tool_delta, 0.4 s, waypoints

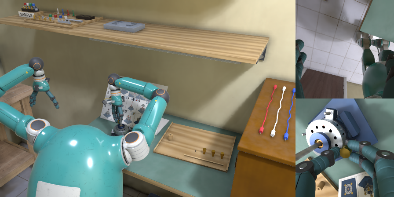R -166 836 1335, 10 95 -29, -47 30 83, 11, tips 0 -15 146, 12 13 147, -12 14 147. L -564 720 1312, 0 100 0, 98 0 -22, 126, tips 0 75 145, 12 -74 147, -12 -74 147. Camera 1815, 0 46 89, 100 0 0

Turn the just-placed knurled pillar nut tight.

R501501500500500564489t500515494i500493497m500491496 L500499500
